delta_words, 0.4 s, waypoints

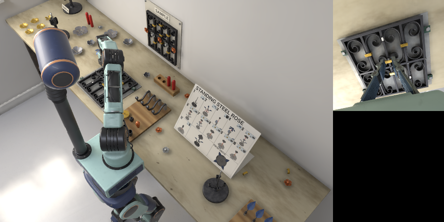R -353 1413 1343, 0 100 -1, 67 0 -75, 22. Base. Camera 1468, 0 80 60, 100 0 0

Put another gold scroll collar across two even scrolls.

R down 8 tipaway 0 close 22 B500500500
